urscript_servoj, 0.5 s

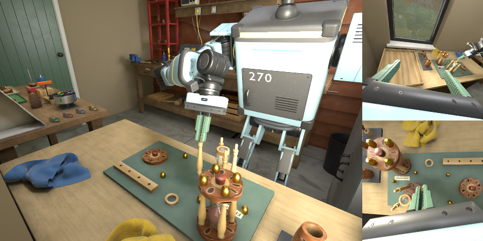R joints 93 23 -68 103 -125 96 58, 542 -68 960, 36 7 -93, 20 -98 0, 6. L joints -31 41 89 132 -62 62 -26, 297 482 1145, 87 -37 -32, -38 -93 3, 110. Torso joints 439. Base. Camera 962 191 1230, -72 -57 -40, -62 79 -1
servoj([1.6191, 0.4098, -1.1951, 1.7919, -2.1784, 1.6703, 1.0150]) # right
rq_move(240) # right
servoj([-0.5343, 0.7243, 1.5498, 2.3092, -1.0862, 1.0737, -0.4563]) # left
rq_move(0) # left
set_torso([0.439])
set_base([0.000, 0.000, 0.0000])

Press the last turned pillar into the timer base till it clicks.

servoj([1.6158, 0.3449, -1.2161, 1.7875, -2.1999, 1.6845, 1.0597]) # right
rq_move(254) # right
servoj([-0.5337, 0.7240, 1.5493, 2.3084, -1.0855, 1.0741, -0.4575]) # left
set_base([0.000, 0.000, -0.0001])
